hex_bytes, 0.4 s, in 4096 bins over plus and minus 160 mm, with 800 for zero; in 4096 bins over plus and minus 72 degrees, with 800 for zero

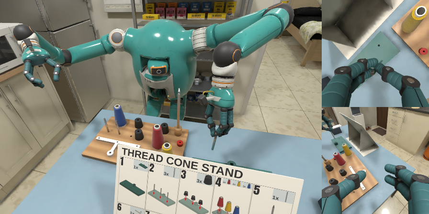R -425 282 563, 51 54 -67, -79 0 -61, 34, tips 0 -26 146, 12 25 147, -12 25 147. L 158 400 393, -6 95 -30, -46 24 86, 0, tips 0 8 145, 12 -3 144, -12 -9 147. Base. Camera 1409, -2 60 80, 100 4 0

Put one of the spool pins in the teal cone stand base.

800800800800800800BA980080080080080080080080080054F4DAA0D8127EA7A3FFF800800800800800800800800800800800800
